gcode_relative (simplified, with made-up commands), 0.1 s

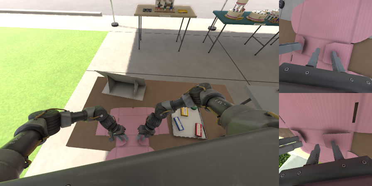R 287 -49 818, -28 48 -83, -13 -88 -46, 35. L 304 68 818, -41 -38 -83, 13 88 -47, 35. Base. Head -10 54. Camera 123 -13 1615, 58 -10 -81, -17 -98 0

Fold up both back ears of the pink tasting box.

T1 G91 G1 X-0.1 Y-0.1 Z0.4 A-0.3 B0.1 C-0.2 S34.6
T2 G91 G1 X0.2 Y0.2 Z1.0 A0.3 B0.0 C0.0 S35.0
